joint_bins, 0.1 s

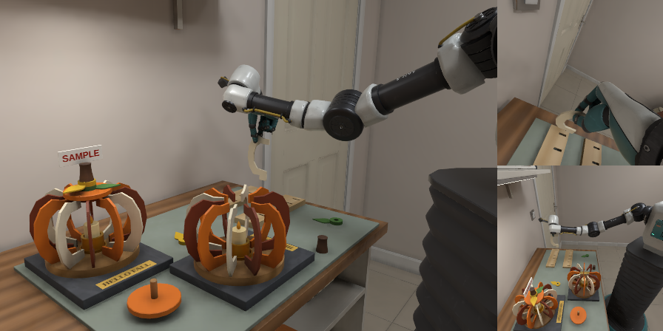R joints 45 41 49 -14 -102 103, 401 -704 192, 8 -17 -98, -70 -71 7, 0, tips 15 38 124, 16 53 126, 7 45 66, -10 42 58, -22 41 53. Torso joints 449. Base. Camera 482 522 422, -4 -97 -25, -100 4 1

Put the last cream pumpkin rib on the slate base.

128 128 128 128 128 128 0 128 128 128 128 128 128 128 128 128 128 128 128 128 128 128 128 115 122 132
